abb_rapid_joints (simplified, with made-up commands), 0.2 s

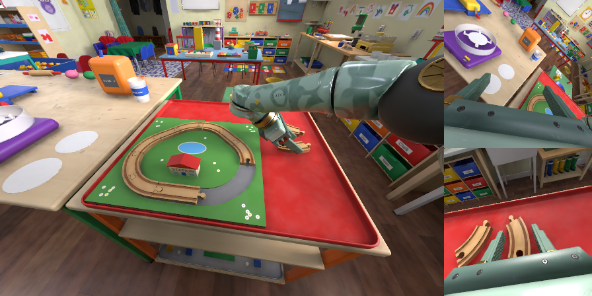R joints 137 -4 -130 63 -135 136 89, 680 -167 771, 4 -79 -62, -100 -5 1, 56. L joints 165 -19 63 137 44 124 -128, 398 466 1025, 82 27 -50, 46 -83 32, 110. Torso joints 42. Base. Head 7 43. Camera 308 11 1069, 73 9 -68, 13 -99 0
T_ROB_R: MoveAbsJ [137.0,-3.6,-130.0,63.1,-135.1,135.8,89.0], v10, fine, tool0;
T_ROB_R: g_MoveTo 56.0;
T_ROB_L: MoveAbsJ [165.3,-18.9,62.6,137.0,43.8,124.0,-128.0], v10, fine, tool0;
T_ROB_L: g_MoveTo 110.0;
Set_torso [42.4];
Set_base [0.0,0.0,0.0];
Set_head [7.4,42.8];

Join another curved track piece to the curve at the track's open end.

T_ROB_R: MoveAbsJ [136.2,-3.6,-129.8,63.1,-135.3,135.4,89.8], v40, fine, tool0;
